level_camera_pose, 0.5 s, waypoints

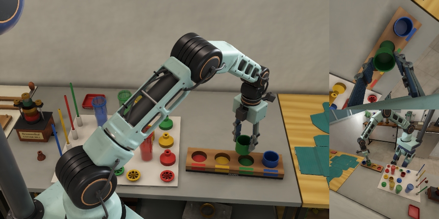R 254 931 942, 0 100 0, 65 0 -76, 54. Base. Camera 1058, -2 64 77, 100 3 0
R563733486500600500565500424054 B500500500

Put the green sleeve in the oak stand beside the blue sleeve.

R567740484501600500565500424050
